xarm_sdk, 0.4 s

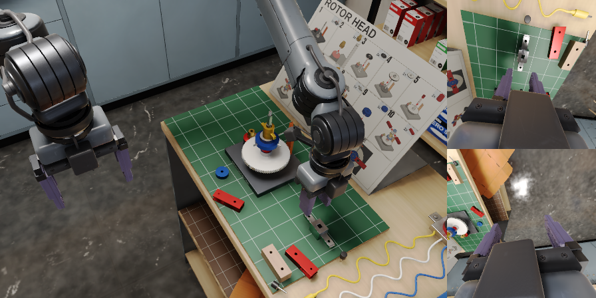R 313 -168 1127, 0 0 -100, 0 -100 0, 94. L 411 213 929, 0 -1 -100, 0 -100 1, 38. Base. Camera 728 -167 1619, -58 31 -75, 48 88 0
right.set_servo_cartesian([313.2, -168.3, 1127.1, 179.9, -0.1, 0.0])
right.set_gripper_position(850)
left.set_servo_cartesian([410.7, 213.5, 929.3, 179.7, 0.1, 0.1])
left.set_gripper_position(342)
base.move(0.0, 0.0, 0.0)

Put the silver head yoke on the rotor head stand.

right.set_servo_cartesian([313.1, -168.1, 1127.0, 180.0, 0.0, 0.0])
left.set_servo_cartesian([437.7, 214.6, 905.9, 179.7, -0.1, 0.2])
base.move(0.0, 0.2, 0.0)
